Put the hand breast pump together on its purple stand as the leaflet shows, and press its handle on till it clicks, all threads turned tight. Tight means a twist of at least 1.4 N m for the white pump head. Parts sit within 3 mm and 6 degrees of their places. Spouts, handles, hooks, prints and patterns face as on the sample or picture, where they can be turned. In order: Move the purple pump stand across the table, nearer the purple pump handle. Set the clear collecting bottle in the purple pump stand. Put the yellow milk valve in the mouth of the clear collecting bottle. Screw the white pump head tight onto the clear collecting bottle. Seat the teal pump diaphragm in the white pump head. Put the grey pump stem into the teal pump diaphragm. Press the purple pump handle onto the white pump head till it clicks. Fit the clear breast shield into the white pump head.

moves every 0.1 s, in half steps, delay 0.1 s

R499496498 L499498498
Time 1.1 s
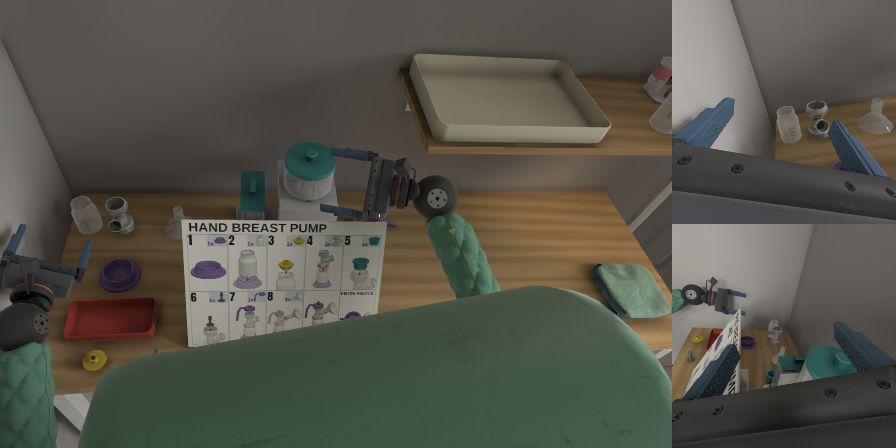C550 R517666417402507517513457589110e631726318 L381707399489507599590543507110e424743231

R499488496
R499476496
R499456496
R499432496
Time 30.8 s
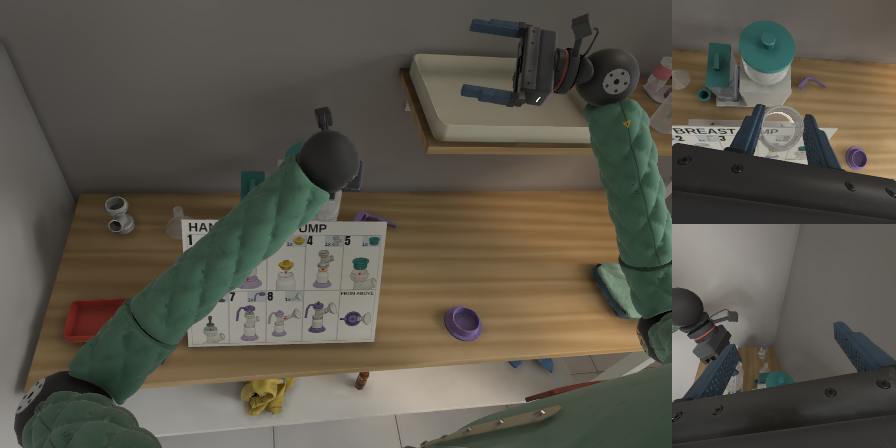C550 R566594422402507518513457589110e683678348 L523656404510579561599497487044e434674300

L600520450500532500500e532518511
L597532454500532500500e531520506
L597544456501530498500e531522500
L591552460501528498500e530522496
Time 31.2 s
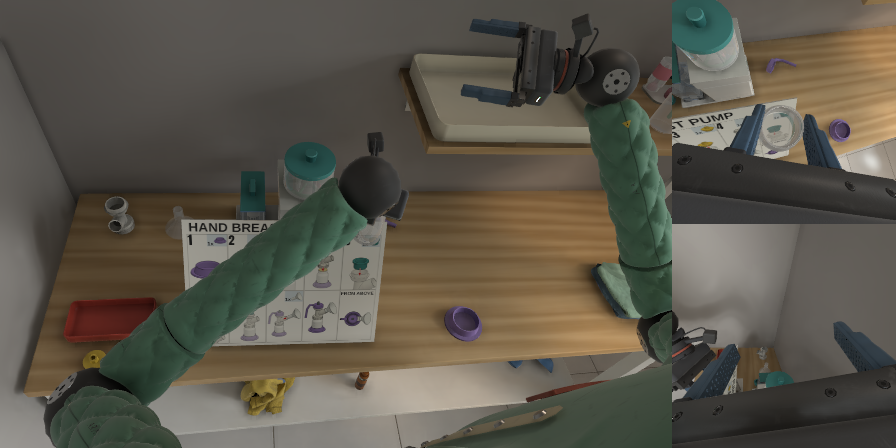C550 R566594422402507518513457589110e683678348 L544662395523579557594498465044e440678301

L587562463500526500500e531522492
L584568465500526500500e532524490
L581574468501524498500e530524487
L576576473501522498500e522518494
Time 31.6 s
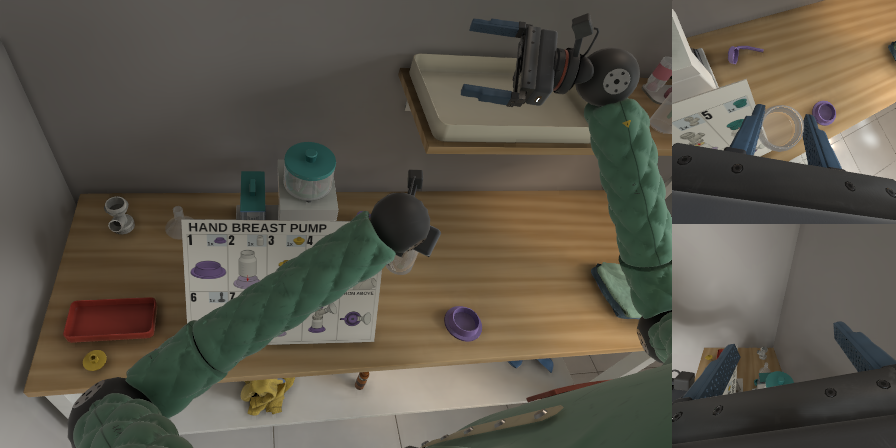C550 R566594422402507518513457589110e683678348 L563675388534579551585497448044e447683299

L571580474501522498500e504494516
L571584474501522498500e500486525
L566584478501520498500e496476536
L566586478500520500500e507480535
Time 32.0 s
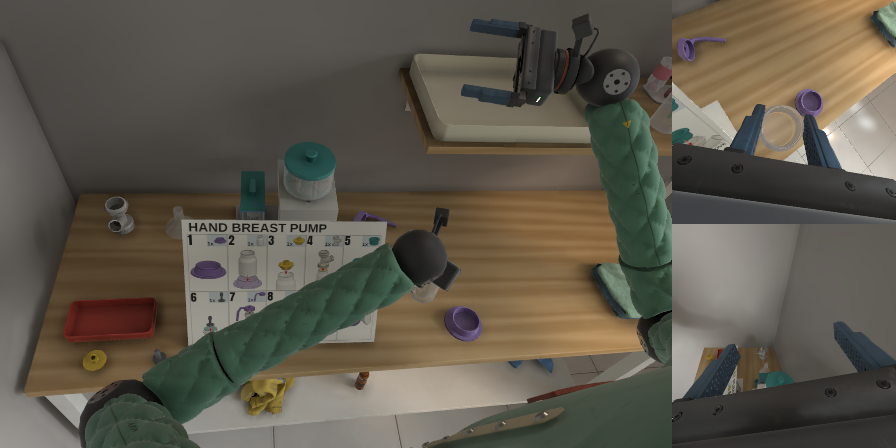C550 R566594422402507518513457589110e683678348 L580695382543578545575497434044e448682302

L565588480500518500500e508474546
L563586480501518498500e516482542
L554578483501516498500e514476547
L543566485500514500500e516480542
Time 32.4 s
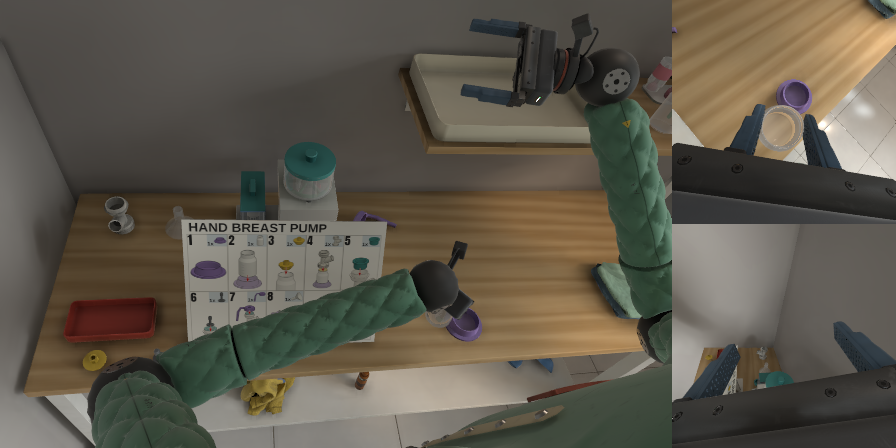C550 R566595422402507518513457589110e683678348 L592712379548578540567497426044e450678310

L532546490500510500500e517486529
L519530493500506500500e512486526
L510512494e504486522
Le502492515
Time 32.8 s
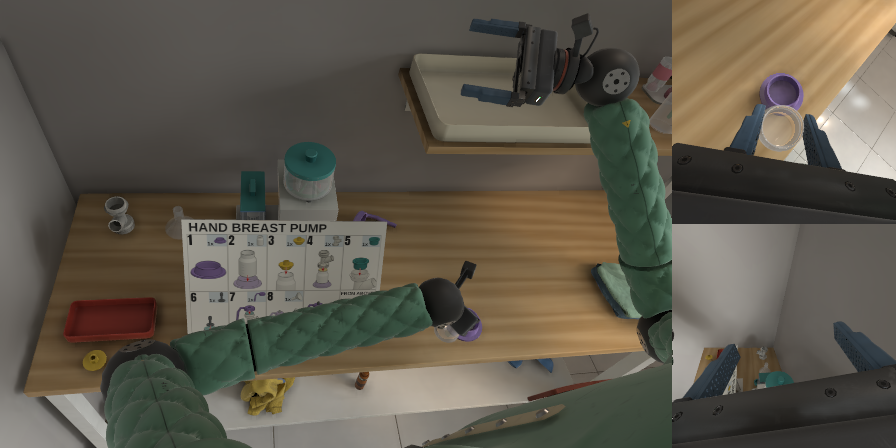C550 R566594422402507518513457589110e683678348 L598722378550578537562497422044e452676315

hold
hold
L499496498
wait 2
L497496497
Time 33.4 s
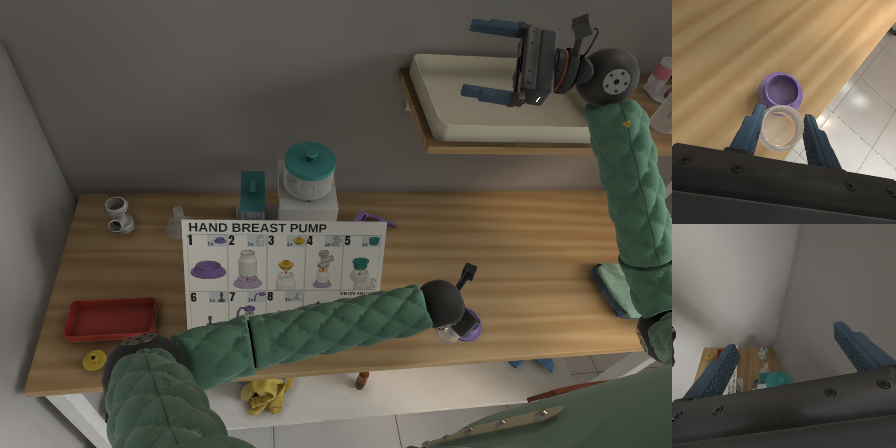C550 R566594422402507518513457589110e683678348 L599722378550578537562497422044e452676315

hold
hold
hold
L511498505
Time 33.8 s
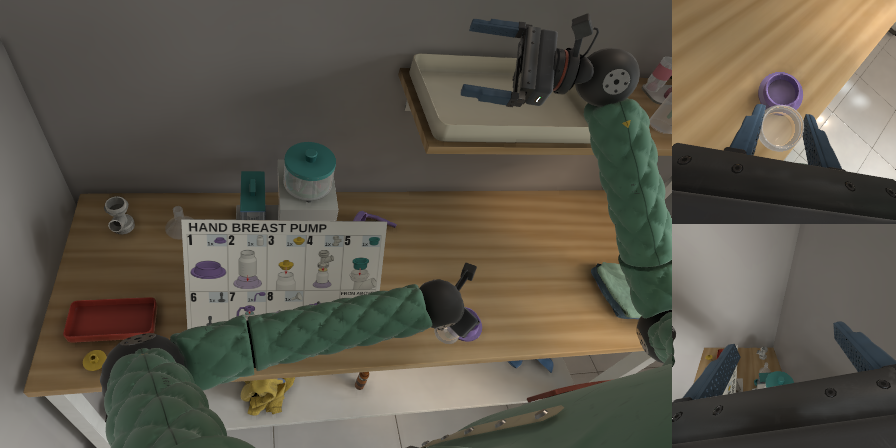C550 R566594422402507518513457589110e683678348 L598722378550578537562497422044e452676315

L523498514
L542498528501500502500
L554500539501500504500
L559504541500500506500e572496542
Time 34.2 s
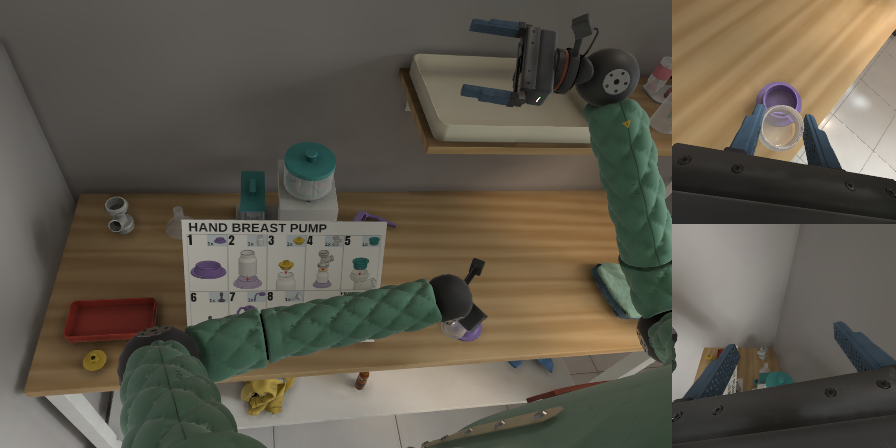C550 R566594422402507518513457589110e683678348 L606722383549579537562498422044e460675321

L553508535
L536516522501500502500
L520522512
L505526503
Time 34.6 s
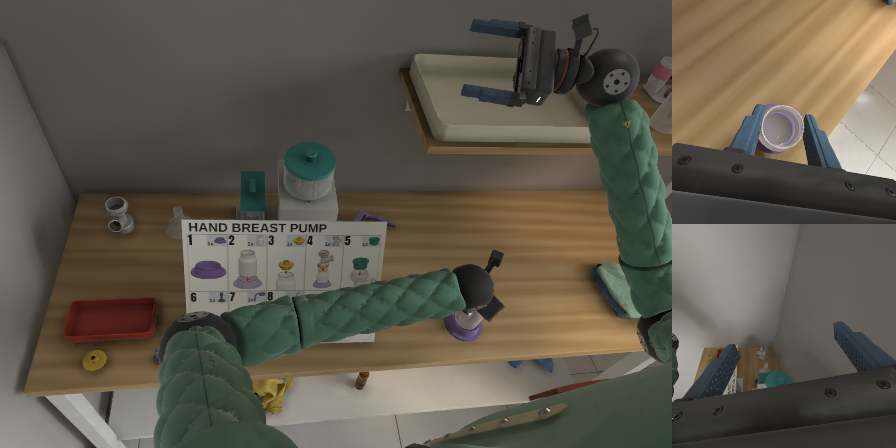C550 R566594422402506518513457589110e682678348 L615726389547580537562500422044e470675325

L501524498500500500500
L499518498
L499512498
hold
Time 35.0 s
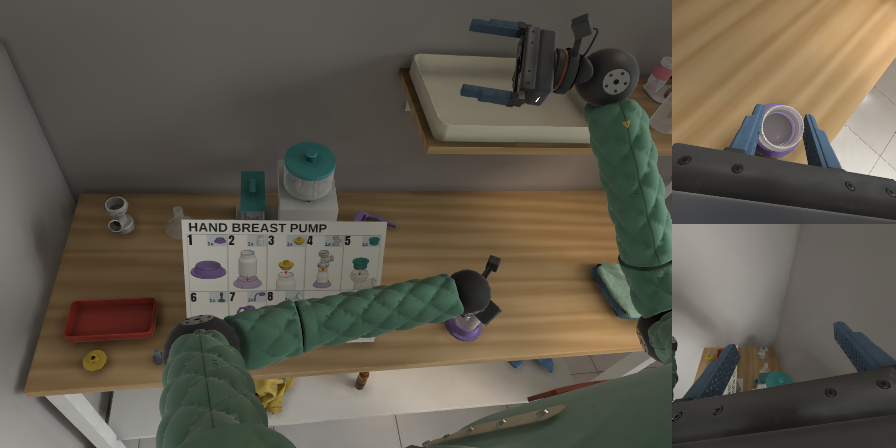C550 R565594422402507518513457589110e683678348 L615731390547580537562500422044e471676325

L501500498500500500538
hold
hold
L499498498
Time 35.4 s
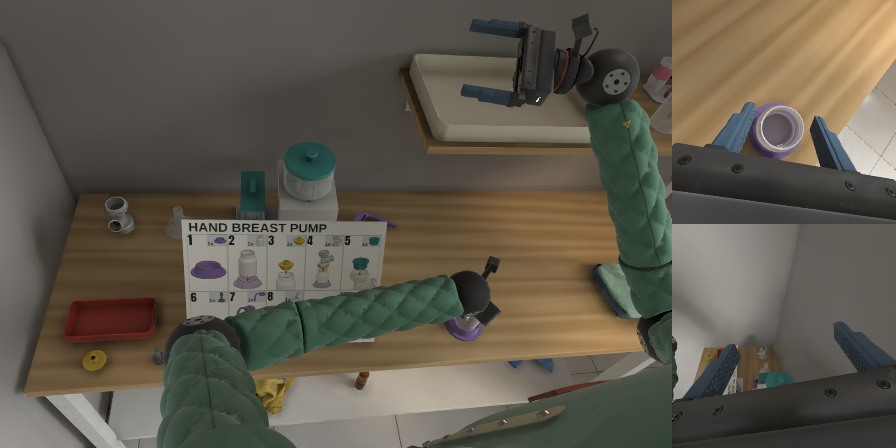C550 R566594422402507518513457589110e683678348 L615731390547580537562500422082e471676325

hold
hold
hold
L494486492
L487472488e489496501
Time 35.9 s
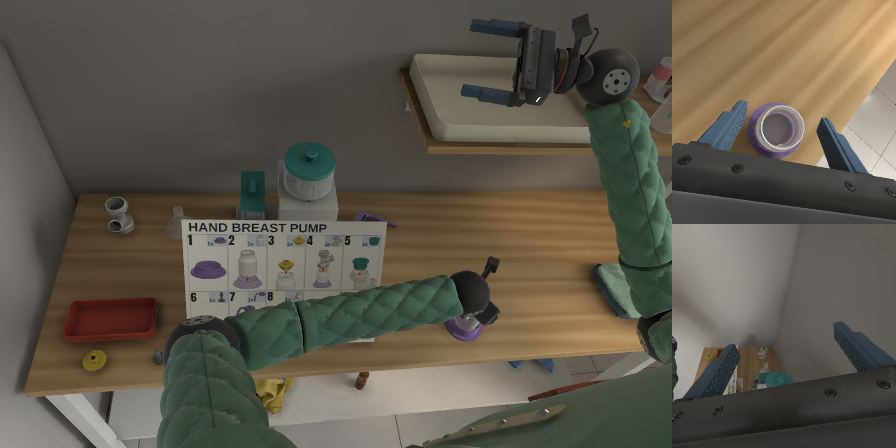C550 R566594422402507518513457589110e683678348 L615730389547580537562500422082e471676325

L476452481e477490500
L466436474499498502500e467484501
L449422474498492501500e454478502
L435420478495488503497e448478501
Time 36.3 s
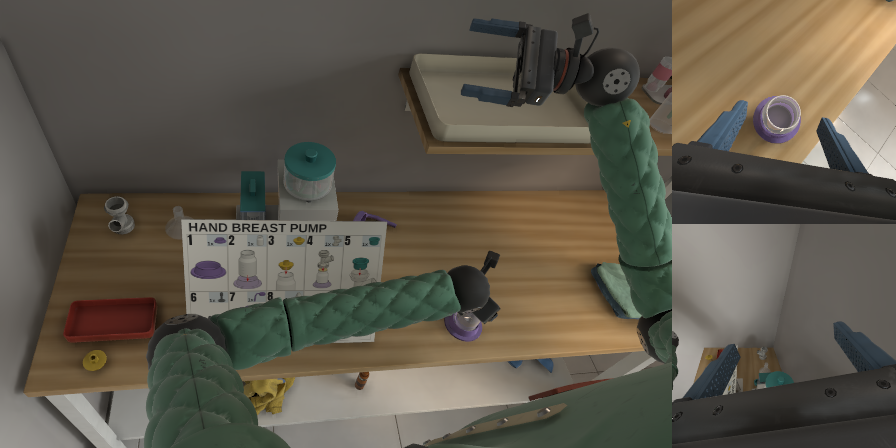C550 R566594422402507518513457589110e682678348 L606717385545581538565499424082e463674324

L418424490493480504500e445478496
L409432498490474506500e446480492
L401438507488470505500e447480490
L395442511486466505500
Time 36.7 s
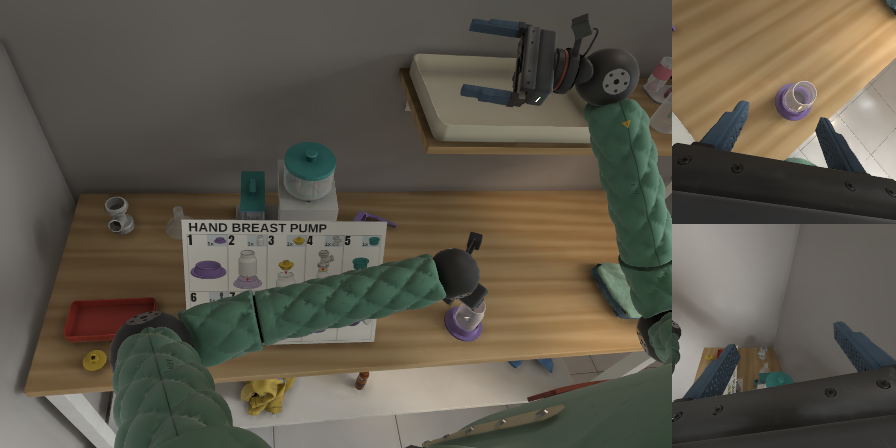C550 R566594422402507518513457589110e683678348 L589704385537584539576497435079e451670321

L393444515486464505500
L394446517489464503500
R497500495 L395448520489464503500e454480486
R494504492501498498500 L393450521489464503500e456480486
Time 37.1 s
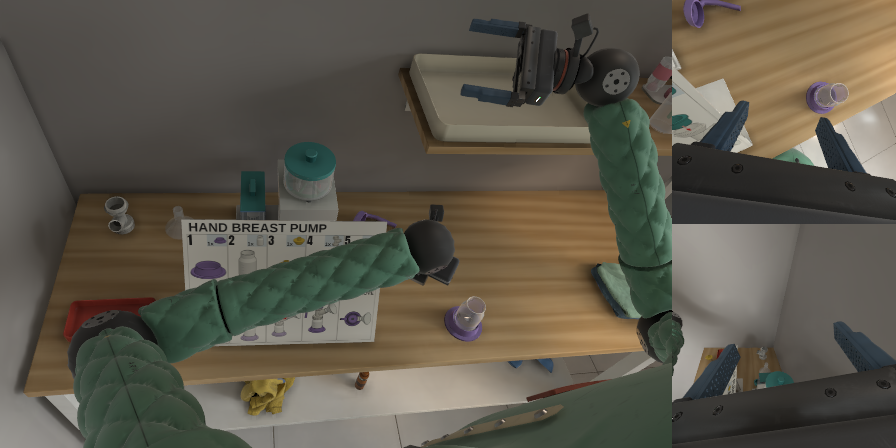C550 R565595422402507517513457589110e683678348 L565692389523589539591494460079e440665318

R483518485499496496500 L394452523487464503500e458478489
R473534478498494493460 L393452527487464503500e459476489
R456554470496492491460 L392454531489462501500
R446568463495490486460 L396460532489462501500
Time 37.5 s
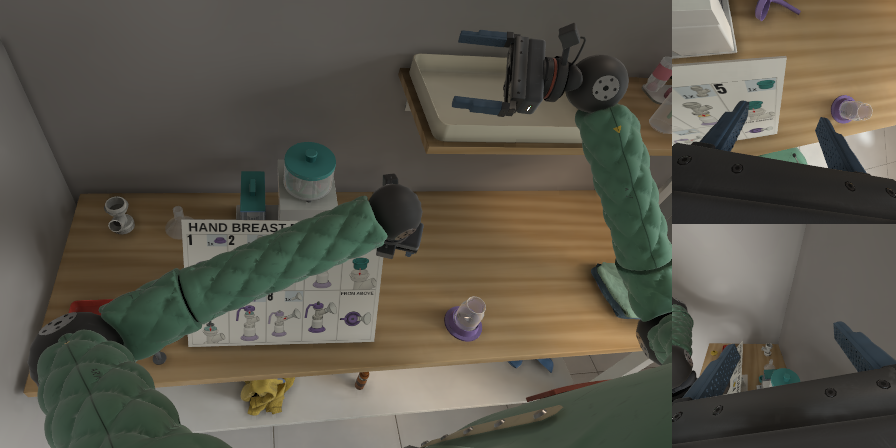C550 R560602419402511513508457590104e682679346 L545684394514592537598492483079e430661314

R435578456495490486460 L395464536490462499500
R431580455495490486460 L395468538490464499500
R428580454497490487470e469522494 L392476539490464499500
R428578454497490489500e462524496 L392482541490464499500
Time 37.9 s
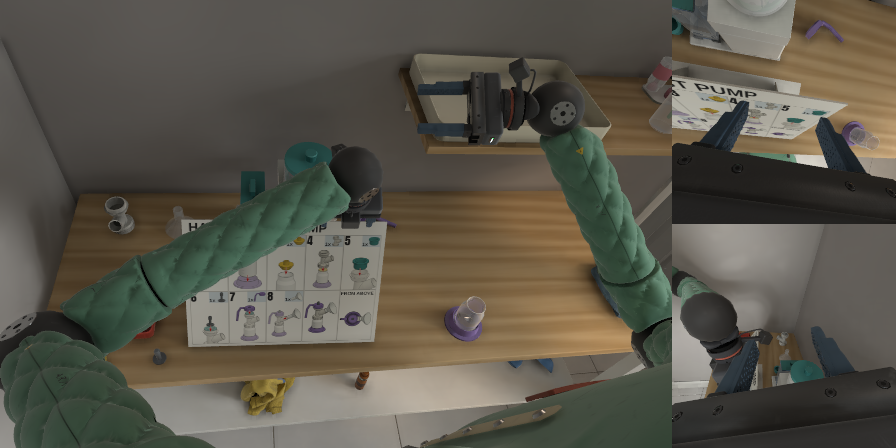C550 R546619410402521506497460592041e679682344 L523678403505595532599491510079e423656312

R425578455496492491500e458528493 L392492541492464498500
R425574455498494491500e456526494 L393500537492464498500
R421574454498494491500e450528493 L391510537492462498500
R421572454498494491500e446528492 L391516535492464498500
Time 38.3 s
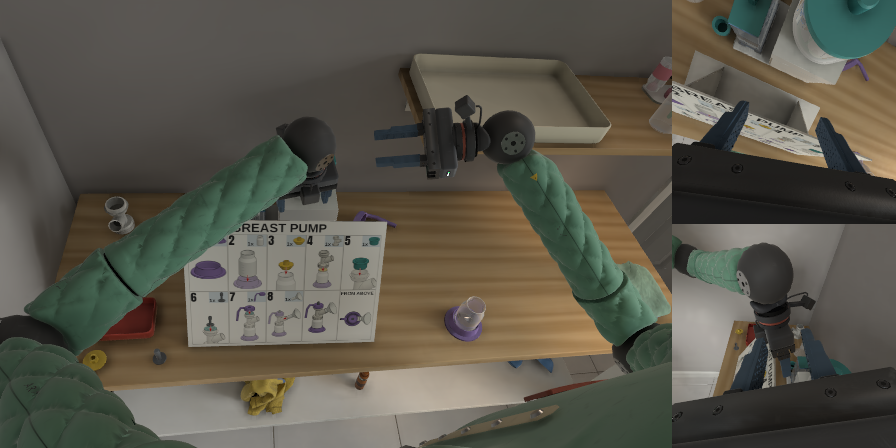C550 R530635401404527500490462592040e671689341 L501678412499597526593491536079e417653308

R421570456498494493500 L392524531492466498500
R419568455500496494500 L394530532492466498500
R417568453500496494500 L397538528492466498500
R419568453498496493500 L397542528495468497500e497508487
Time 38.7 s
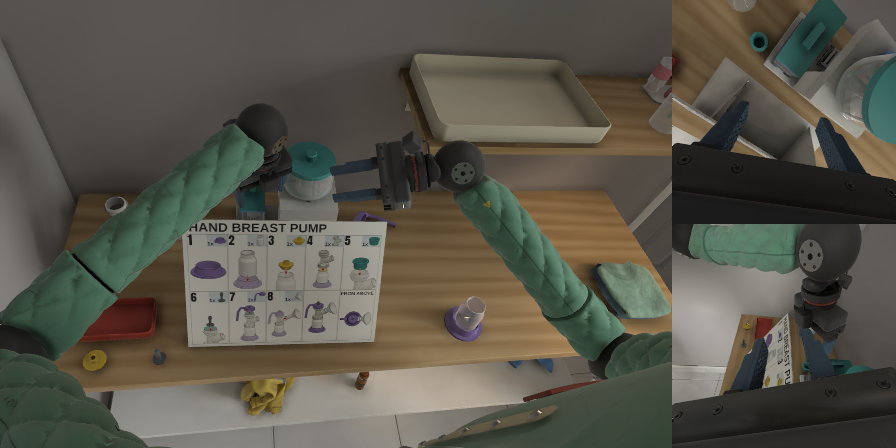C550 R513650392405531497485464592040e660694338 L479685419496598519581492558079e413652304

R419566453498496493500 L398546524495468497500
R418564451498496491500e431526488 L401550523495468497500
R420562452498496491500e431524488 L403548524494470498500
R420564452498494491500e431522488 L400548525494470498500
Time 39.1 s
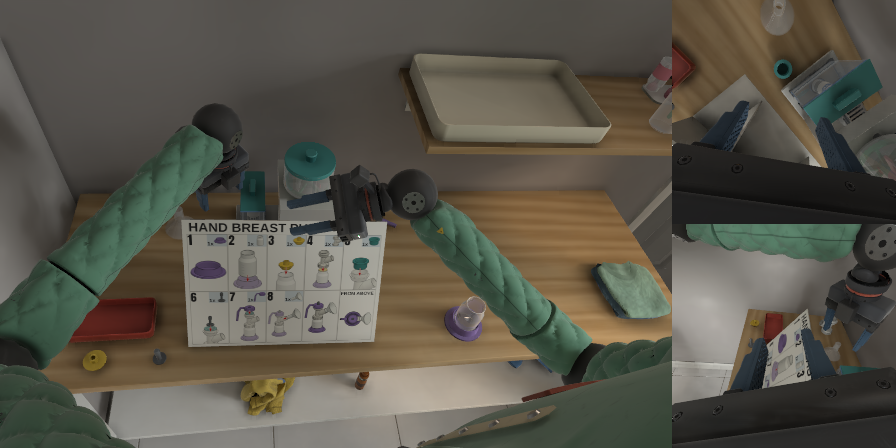C550 R496664383407536493480466592040e648700334 L457695424495599514565493575079e412654300

R420564450498494491500 L400544527495468497500
R420560450498496491500 L402542525495468497500
R421562448497496489500 L400538527497468497500
R421560448497496489500 L400534527497468497500
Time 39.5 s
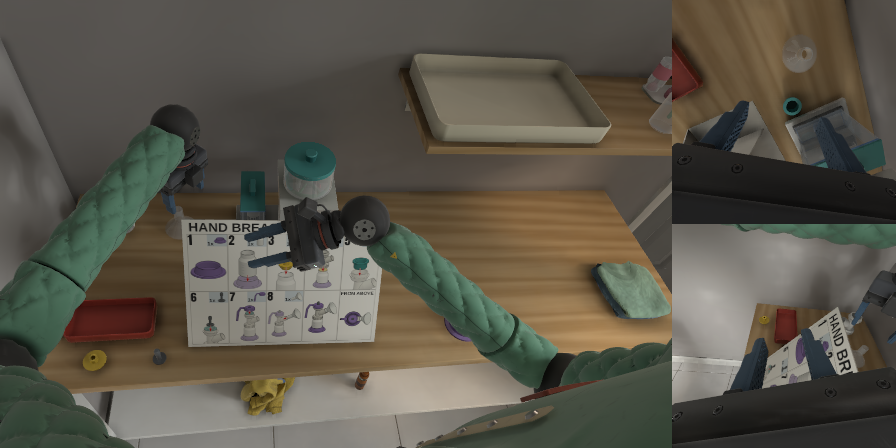C550 R478678373410542489475470592040e634704330 L436705430495600508546495589079e413654301

R422558450497496489500e426510489 L400528527495466497500
R420560450497494489500e423510486 L397524528495464497500
R420560452497494489500 L395518530497464497500
R421560454497496489500 L397514528497466497500
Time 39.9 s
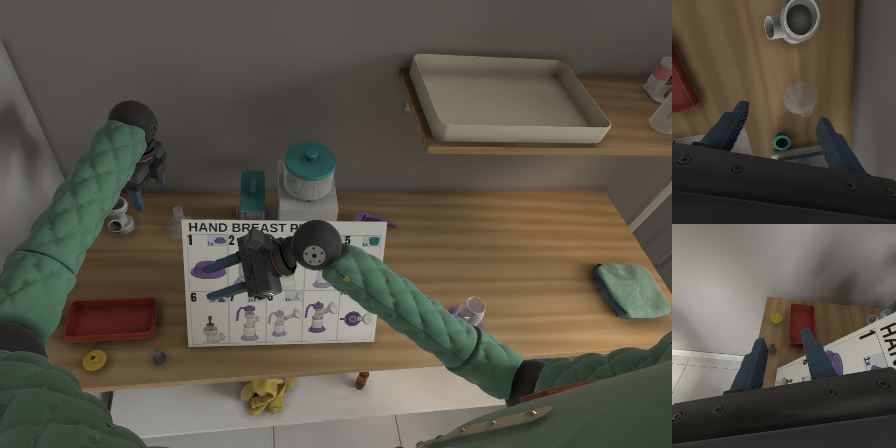C550 R461692363414549485469474591040e620706327 L413712436497600503522498598079e415651307

R420562458497498489500 L405508528497468497500
R420564460495498488500e416500488 L417504523497470497500
R420564466493498488500e414496489 L439498519499478498500
R419566470493500488500e411492493 L458496511498484499500
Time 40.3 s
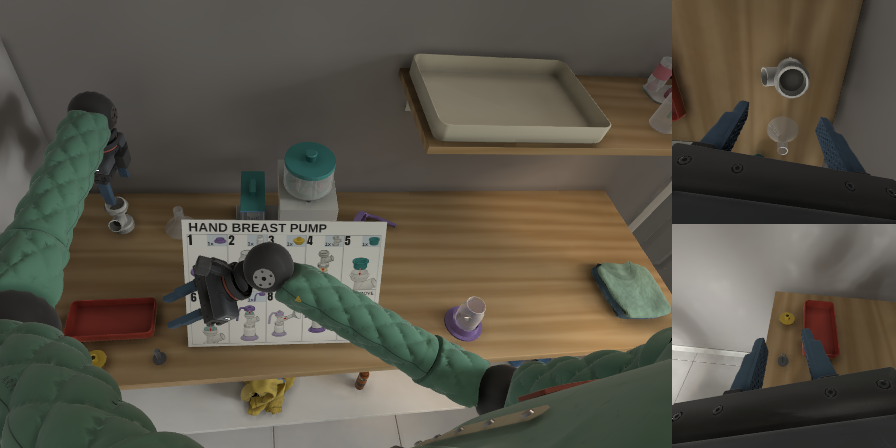C550 R443706355419556481465480592040e604706324 L395714441500600500501500600079e418646316

R419568478493502488500e411486499 L480494505
R420572483491502487500e409482500 L496496501
R422570491489502487500e406478504
R424570496489502487500e406474510
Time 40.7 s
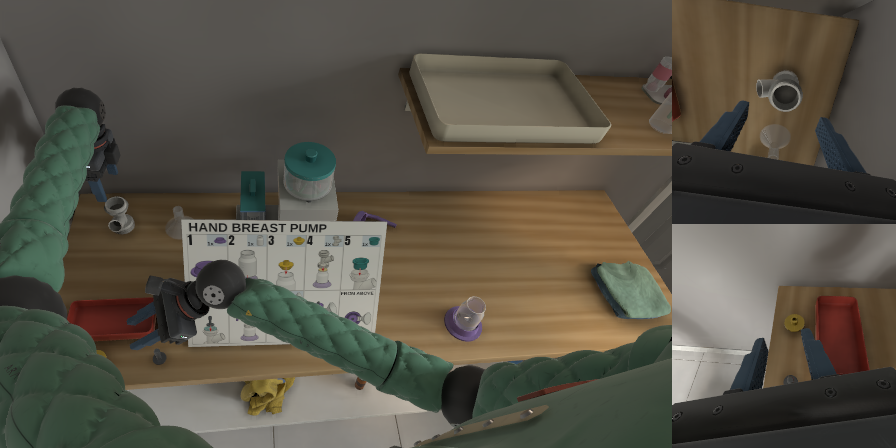C550 R426721351424561478465490593040e587704322 L392714442500600500498500600079e418644318

R430564500490504489500e418464536
R441556503492504492500e432462544
R461538508494504492500e445468535
R478524504495502495500e461476529
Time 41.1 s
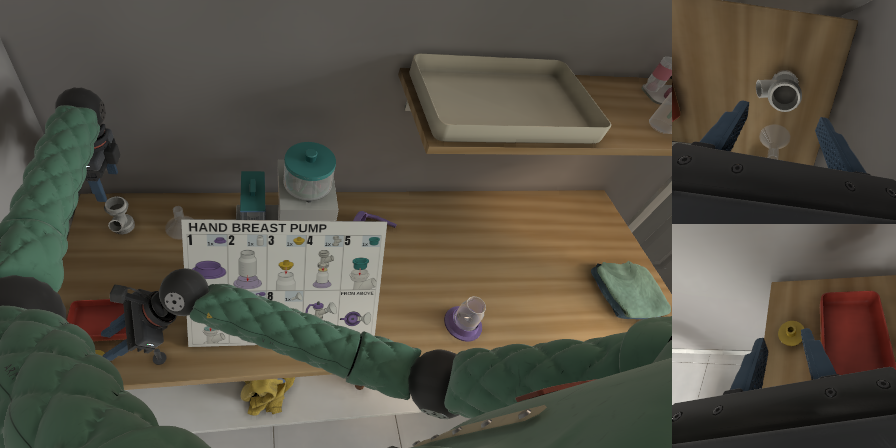C550 R413734352428565475466499594040e574698328 L392714442500600500498500600079e418644318

R489508501e475482524
hold
hold
hold
R502496499
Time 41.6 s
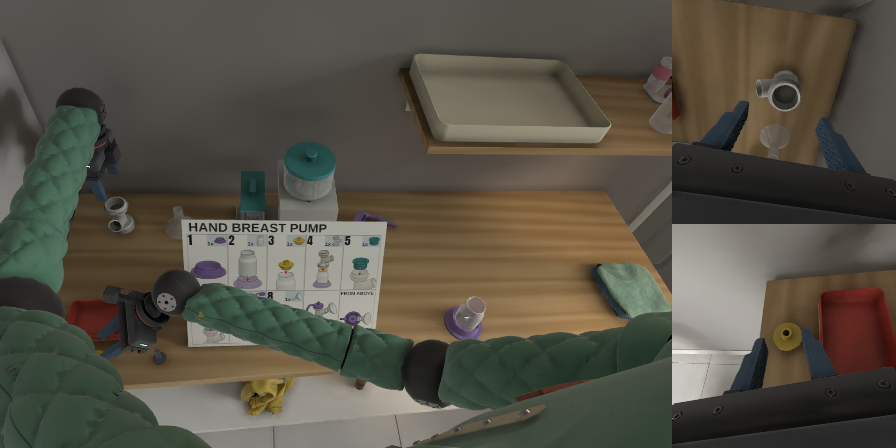C550 R411735352429566475467500594040e572696330 L392714442500600500498500600079e418644318

hold
R504496499 L506494500
R506496502
L506494500
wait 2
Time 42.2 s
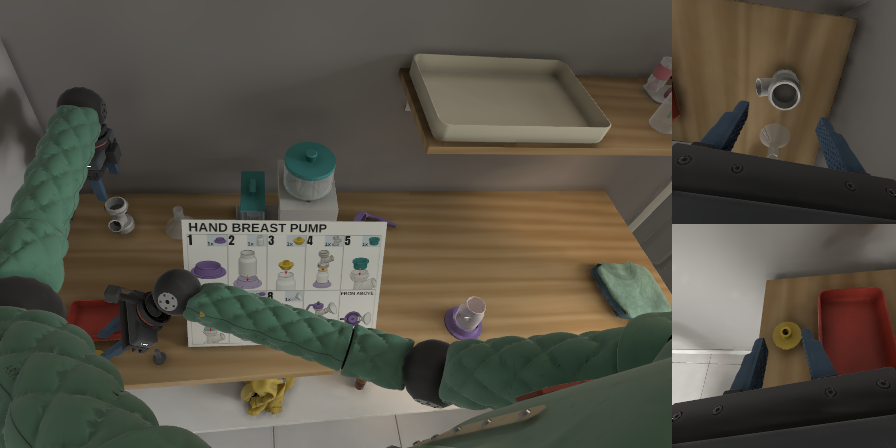C550 R411735352429566475467500594040e573697331 L393714442500600500498500600079e418644318

hold
R497504497
R491512494
R482524491
R476532489e461478512
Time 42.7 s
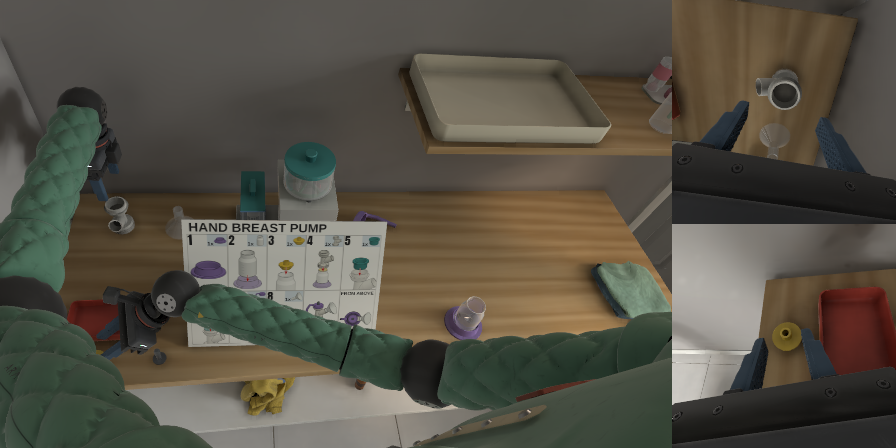C550 R410737352429566475466500594040e570696330 L393714442500600500498500600079e418644318

R476530489e464474526
R479522492e465476522
R488514493e471480517
R493506494e477482517
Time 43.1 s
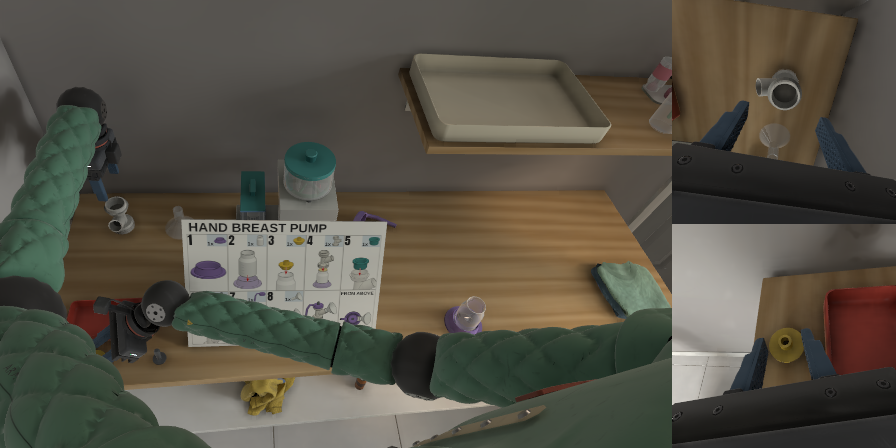C550 R404744350429566475467500594040e566693333 L393714443500600500498500600079e418644318

Re482486512
R502496499
hold
R502496499500500500472
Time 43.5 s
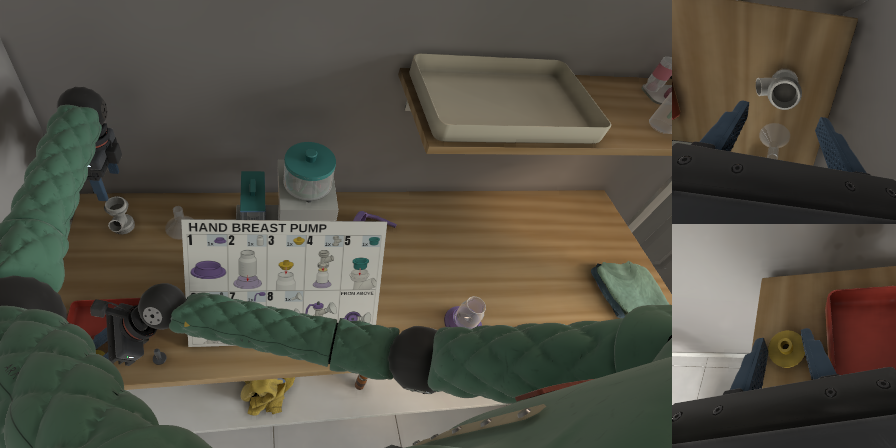C550 R404745350429566475467500594040e566692335 L393714442500600500498500600079e418644318

hold
hold
hold
hold
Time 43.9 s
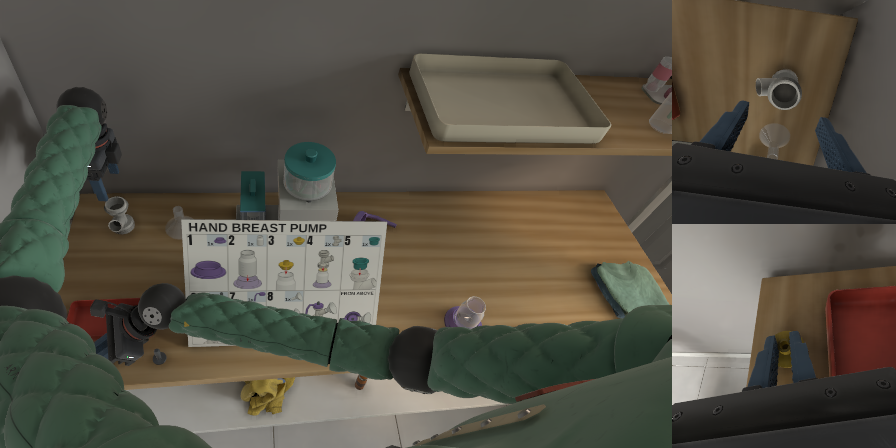C550 R404745350429566475467500594015e566692335 L393714442500600500498500600079e418644318

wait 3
R502486499
R505474497499502502500
R514458495498502508500
R525444492498504516500
R544432489495508528500
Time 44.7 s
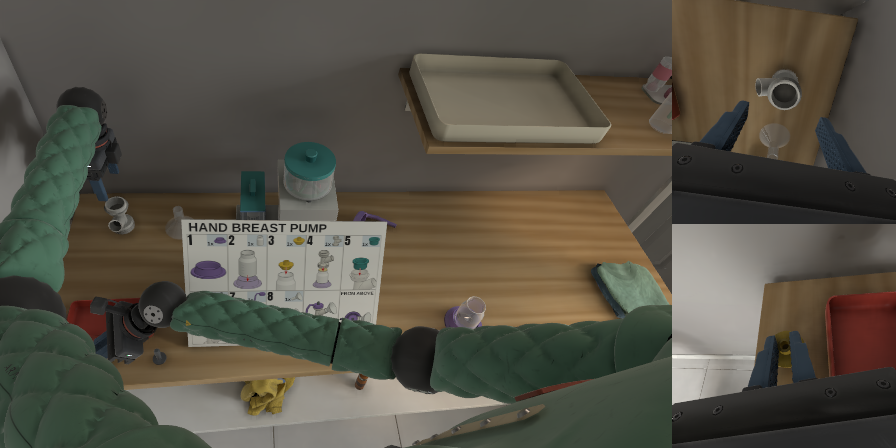C550 R406737349425562475468499595015e571694335 L393714443500600500498500600079e418644318

R562426484493510535500
R581430484492512539500
R592436489491514541500e608542452
R602448496489518541500
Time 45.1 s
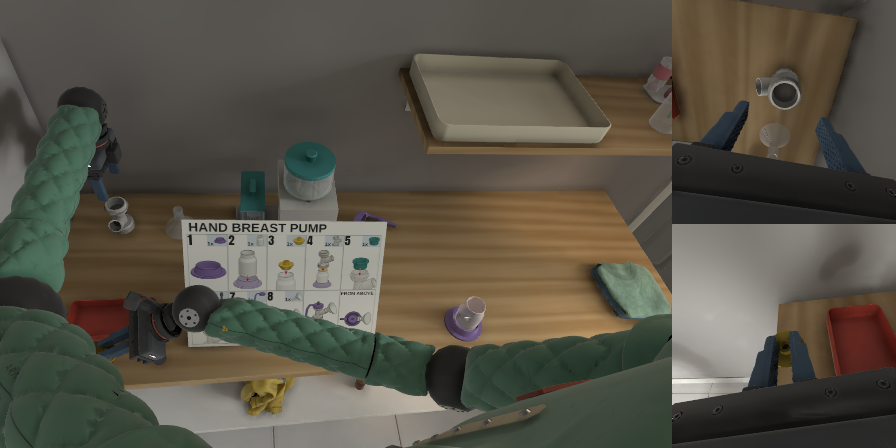C550 R419725347412542479476497597015e594704326 L393714442500600500498500600079e418644318

R605458501490520539500
R608470506489520532500
R610478513488520528500
R612484516489522524500
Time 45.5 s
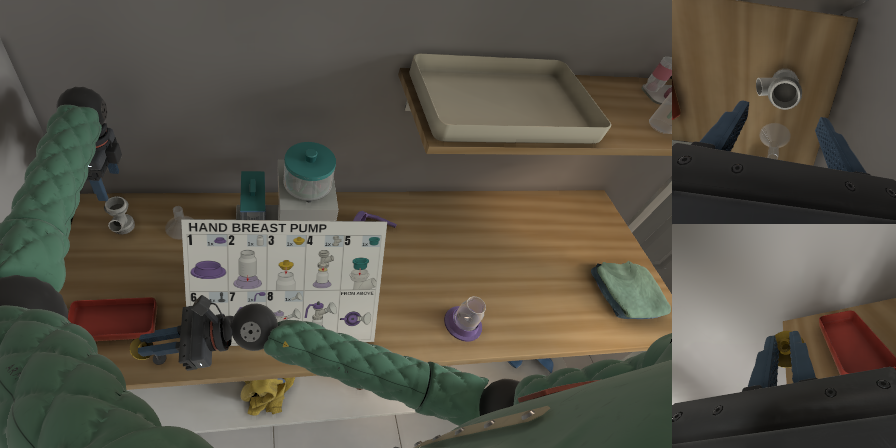C550 R441717347402518490490500599015e619709316 L393714442500600500498500600079e419644318

R617490521488524520500
R614496522490522516500
R616500523491522512500e592496452
R616502523489524510500
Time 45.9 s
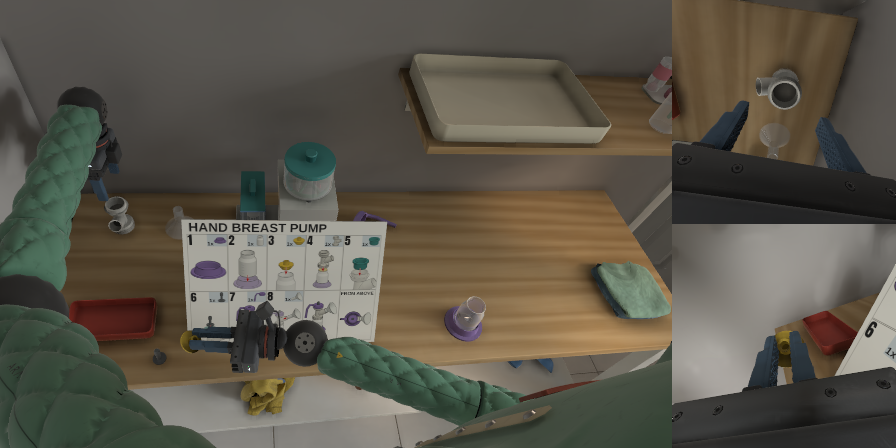C550 R464716352400505505505507600015e641709307 L393714442500600500498500600079e419644318

R617504521489524510500
R614504522490524508500
R614506522491526504500
R615504520491526502500
